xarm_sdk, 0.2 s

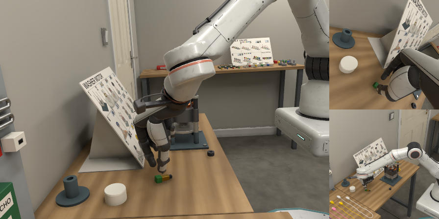R 639 267 856, -5 -5 -100, 60 -80 1, 6, tips 22 47 176, 22 86 178, 9 62 106, -14 57 94, -30 56 85. Base. Camera 599 871 1165, 2 -96 -27, -100 0 -6
arm.set_servo_cartesian([639.4, 266.9, 855.6, 179.6, 4.1, 36.6])
arm.set_gripper_position(39)
arm.move_thumb(21.5, 46.5, 176.3)
arm.move_index(21.9, 86.3, 178.3)
arm.move_middle(9.0, 61.9, 105.7)
arm.move_ring(-14.0, 57.0, 93.8)
arm.move_little(-29.9, 55.5, 84.7)
base.move(0.0, 0.0, 0.0)

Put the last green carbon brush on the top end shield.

arm.set_servo_cartesian([640.1, 267.8, 856.4, 179.7, 2.2, 30.1])
arm.set_gripper_position(38)
arm.move_thumb(21.6, 46.3, 176.4)
arm.move_index(22.2, 86.2, 177.9)
arm.move_middle(9.0, 61.8, 105.7)
arm.move_ring(-14.1, 57.0, 94.2)
arm.move_little(-29.4, 55.6, 84.9)
base.move(0.1, 0.0, 0.0)
